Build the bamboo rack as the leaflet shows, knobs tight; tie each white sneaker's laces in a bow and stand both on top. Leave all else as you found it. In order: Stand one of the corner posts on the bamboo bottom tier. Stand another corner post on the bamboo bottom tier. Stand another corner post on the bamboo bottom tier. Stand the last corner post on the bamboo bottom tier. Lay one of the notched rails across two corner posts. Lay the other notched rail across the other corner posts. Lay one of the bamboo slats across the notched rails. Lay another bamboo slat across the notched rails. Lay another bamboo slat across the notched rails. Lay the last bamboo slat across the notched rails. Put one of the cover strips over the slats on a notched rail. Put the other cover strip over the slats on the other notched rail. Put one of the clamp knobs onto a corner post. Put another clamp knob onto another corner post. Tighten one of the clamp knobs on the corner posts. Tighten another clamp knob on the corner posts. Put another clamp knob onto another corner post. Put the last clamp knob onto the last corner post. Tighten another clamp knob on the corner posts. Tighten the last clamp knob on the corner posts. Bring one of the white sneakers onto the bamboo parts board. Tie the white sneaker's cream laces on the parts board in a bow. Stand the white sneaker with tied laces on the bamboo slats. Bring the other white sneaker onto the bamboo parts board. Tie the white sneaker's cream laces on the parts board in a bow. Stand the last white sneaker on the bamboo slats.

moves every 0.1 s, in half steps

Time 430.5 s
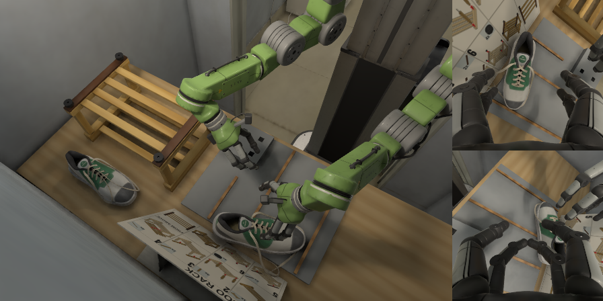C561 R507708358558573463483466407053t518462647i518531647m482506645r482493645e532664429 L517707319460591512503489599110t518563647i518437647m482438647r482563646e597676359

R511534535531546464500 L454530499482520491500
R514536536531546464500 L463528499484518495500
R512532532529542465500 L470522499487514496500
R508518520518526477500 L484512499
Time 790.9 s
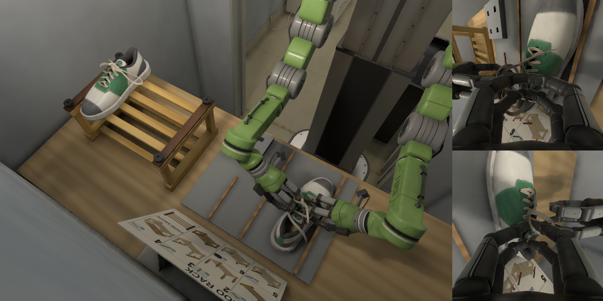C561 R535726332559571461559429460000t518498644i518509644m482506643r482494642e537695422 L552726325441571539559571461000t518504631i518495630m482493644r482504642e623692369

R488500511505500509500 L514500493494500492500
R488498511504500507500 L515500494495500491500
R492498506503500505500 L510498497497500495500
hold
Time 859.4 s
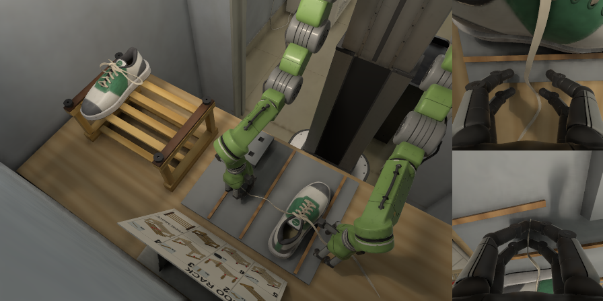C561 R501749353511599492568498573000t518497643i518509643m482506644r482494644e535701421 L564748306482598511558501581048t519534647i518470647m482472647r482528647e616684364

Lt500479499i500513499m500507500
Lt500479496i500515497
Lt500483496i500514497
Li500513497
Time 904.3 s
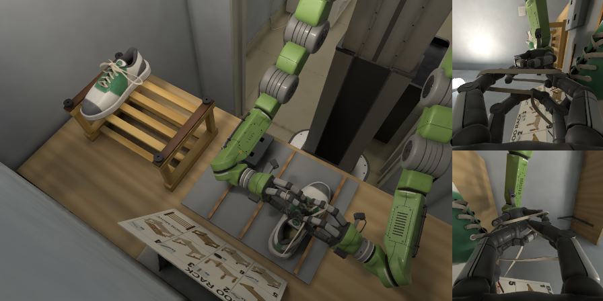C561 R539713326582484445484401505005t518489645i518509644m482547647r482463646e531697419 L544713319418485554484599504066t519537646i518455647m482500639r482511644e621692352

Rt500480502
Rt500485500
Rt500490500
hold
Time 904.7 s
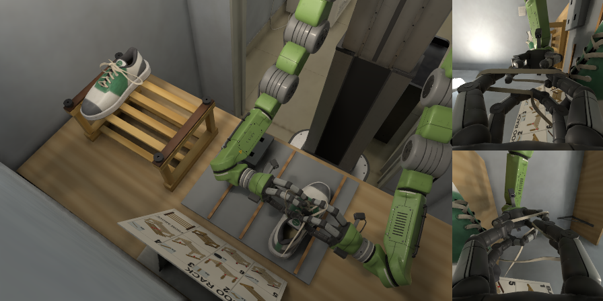C561 R539713326582484445484401505029t518470646i518515646m482547647r482463646e531697419 L544713319418485554484599504066t519537646i518455647m482500639r482511644e621692352

hold
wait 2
Ri500507500m500484500
hold
hold
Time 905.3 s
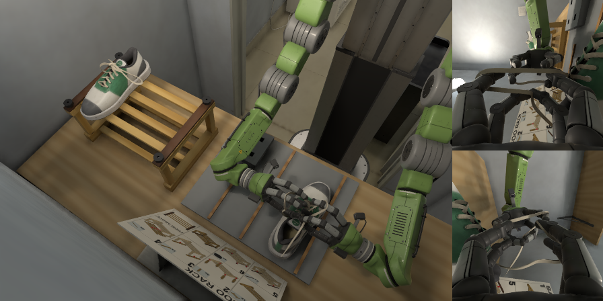C561 R539713326582484445484401505036t518469646i518521646m482534647r482463646e531697419 L544713319418485554484599504067t519537646i518455647m482501639r482511644e621692352

hold
hold
hold
hold
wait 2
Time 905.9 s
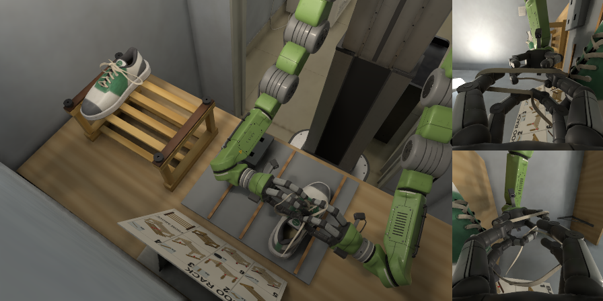C561 R539713326582484445484401505038t518469646i518522646m482532647r482463646e531697419 L544713319418485554484599504067t519537646i518454647m482500639r482511644e621692352

R491494509507500514500
R480492517513500529500 L501500502
R474490520514500536500 L500502504
R474492520516500535500 L500502504
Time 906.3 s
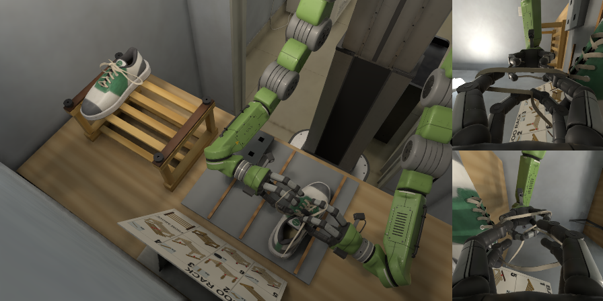C561 R535712329583505445504400496038t518469646i518523646m482531647r482463646e532696423 L544713320418484554484599504068t519537646i518454647m482501639r482511644e621692352

R473494518517500534500 L501502502
R473498518517500534500 L501502502
R475498517519500533500
R474500520521500532500
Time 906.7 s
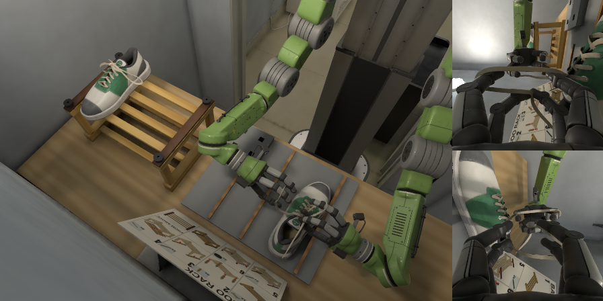C561 R530713333578533447527405482038t518469646i518523646m482531647r482463646e531694424 L544714319418484554484599504068t519537646i518453647m482501639r482511644e621692352

R474502520521498532500
R472504519519498533500
R470506520521500532500
R469508523521500532500
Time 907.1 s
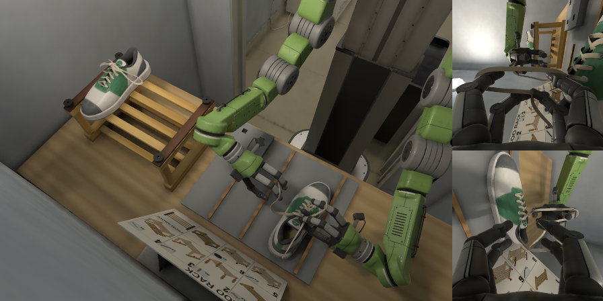C561 R524714337570554453545416470038t518469646i518523646m482531647r482463646e531691424 L544714320418485554484599504068t519537646i518453647m482501639r482511644e621692352

R467510524521500532500
R465512525521500532500
R464514526521500532500
R462516526519498533500
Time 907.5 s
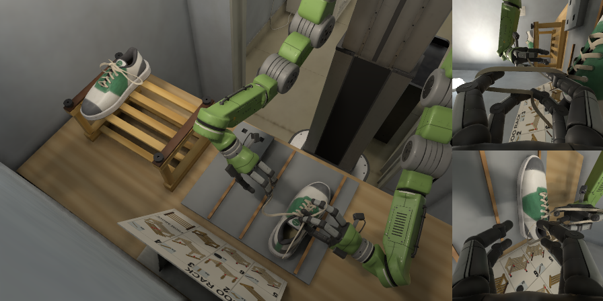C561 R515718343553577465564437457038t518469646i518523646m482531647r482463646e530688423 L544714320418485554484599504068t519537646i518453647m482501639r482511644e621692352

R464516526519498533500
R467516524519500528500
R481508515512500519500
R493502508
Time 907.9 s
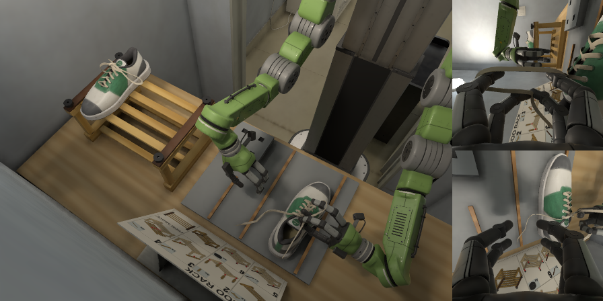C561 R509721347539588474573453451038t518469646i518523646m482531647r482463646e531687421 L544714320418485554484599504068t519537646i518453647m482501639r482511644e621692352

R501500502501500502500
R501500502
hold
hold
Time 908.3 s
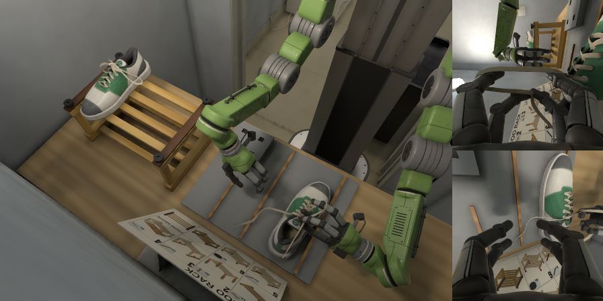C561 R509722347539588474573453451038t518469646i518523646m482531647r482463646e531687421 L544714320418485554484599504068t519537646i518453647m482501639r482511644e621692352

hold
hold
hold
hold
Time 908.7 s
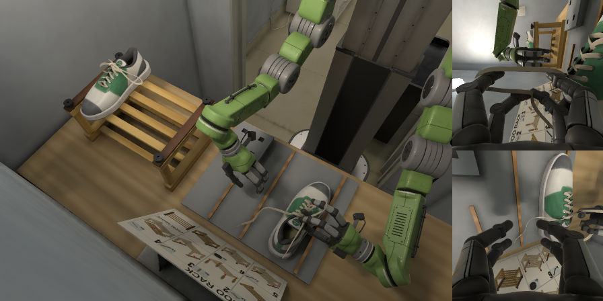C561 R509722347539588474573453451038t518469646i518523646m482531647r482463646e531687421 L544714320418485554484599504068t519537646i518453647m482501639r482511644e621692352

Rt500490500i500510500m500498500r500508500
Rt500476500i500518502
Rt500481501i500518502
Rt500486501i500518501
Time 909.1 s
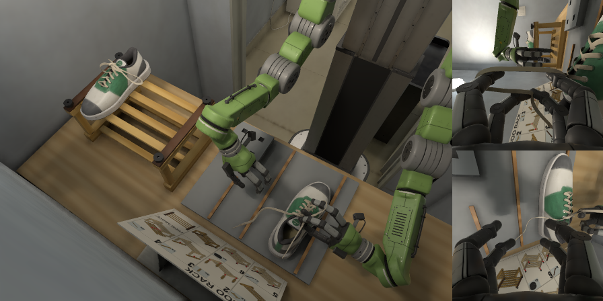C561 R509722347539588474573453451075t518448647i518539648m482530647r482470647e531687421 L544714320418485554484599504068t519537646i518453647m482501639r482511644e621692352

Rt500491501i500519499
Rt500491500i500518498
Rt500491500i500514499
Rt500491499i500510499
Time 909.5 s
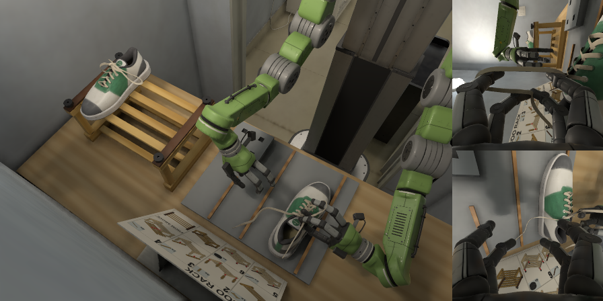C561 R509722347539588474573453451107t518436648i518559647m482530647r482470647e531687421 L544714320418485554484599504068t519537646i518453647m482501639r482511644e621692352

Rt500491499i500507500
Rt500493499i500507500
Ri500506500
hold
R503498501498496501500
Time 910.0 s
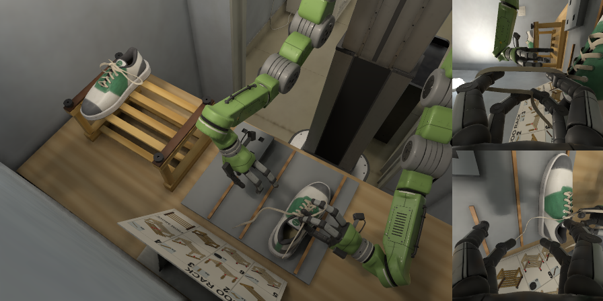C561 R509722347539588474573453451124t518428647i518568647m482530647r482470647e531687421 L544714320418485554484599504068t519537646i518453647m482501639r482511644e621692352

R506502499496480509500
R511508494493462517500
R513512491492454520500
R515512490490452521500
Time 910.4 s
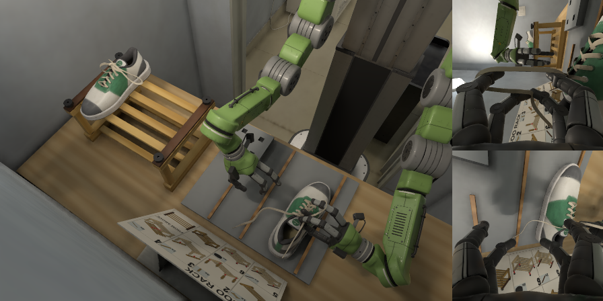C561 R510723345536591479587459471125t518428647i518569647m482530647r482470646e531688419 L544714320418485554484599504068t519537646i518453647m482501639r482511644e621692352

R513510491490452523500
R514510493491452522500
R514510493490452521500
R514512493490452521500
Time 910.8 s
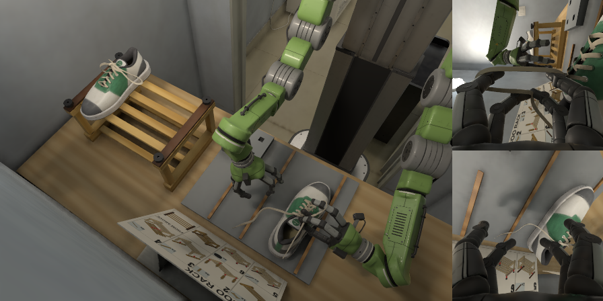C561 R513726343527595484596473507125t518428647i518569647m482530647r482470646e534690417 L544714320418485554484599504068t519537646i518453647m482501639r482511644e621692352

R513512491494452519500
R513510491496452518500
R513510491498450517500
R512512492499450516500
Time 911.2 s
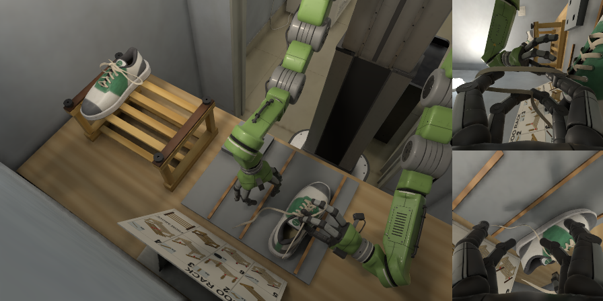C561 R515729341520597488592485537125t518428647i518569647m482530647r482470646e536692414 L544714320418485554484599504068t519537646i518453647m482501639r482511644e621692352

R513510491499450516500
R514510493499450516500
R514512493498450517500
R514520493498452514500
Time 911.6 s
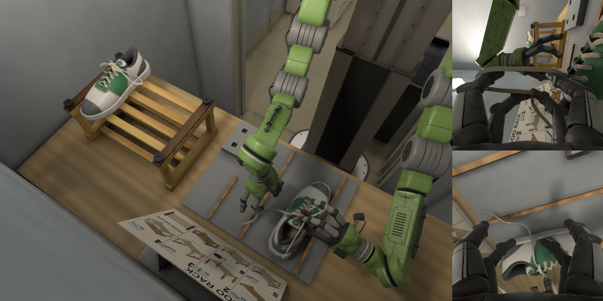C561 R517731339512599495573495568125t518428647i518569647m482530647r482470646e538693411 L544714319418485554484599504068t519537646i518453647m482501639r482511644e621692352

R515536490499464512500
R514554493499480507500 L501498502
R513560495499492503500
R512552496498498501500
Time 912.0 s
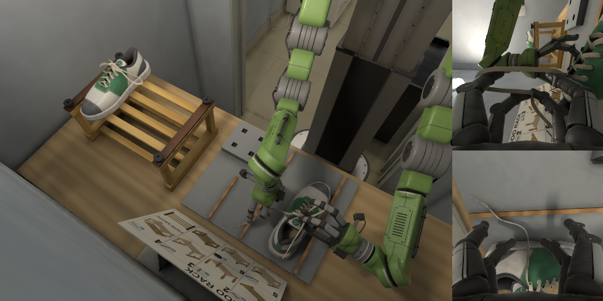C561 R520742337506600497555499583125t518428647i518569647m482530647r482470646e541697410 L544714319418485554484599504068t519537646i518453647m482501639r482511644e621692352

R506530499
R503510501
hold
hold
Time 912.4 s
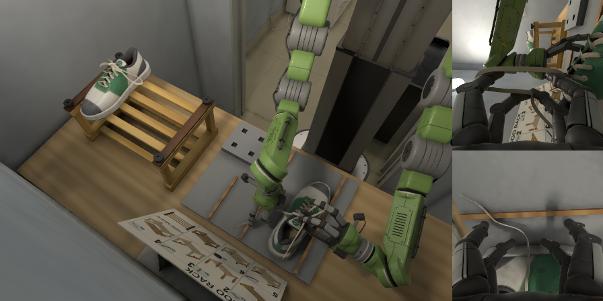C561 R521746336506600496555500583125t518428647i518569647m482530647r482470646e541698411 L544714319418485554484599504068t519537646i518453647m482501639r482511644e621692352

Rm500492500r500508500
Rm500491502r500509502
Rm500491501r500509501
Rm500489500r500510500
